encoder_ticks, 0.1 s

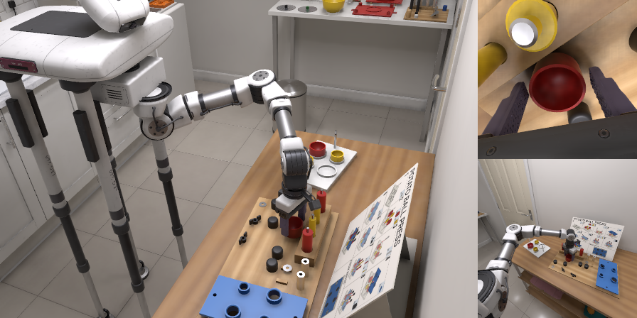R joints -36 102 97 100 78 81 -43, 738 -123 39, -1 0 -100, -34 -94 1, 71. Torso joints 607. Base. Camera 1005 -1051 967, -34 74 -58, 92 38 -6
1639,3211,3149,3188,2941,2975,1561,71,607,0,0,2048

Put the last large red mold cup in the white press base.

1639,3210,3151,3190,2942,2973,1560,45,607,0,0,2048
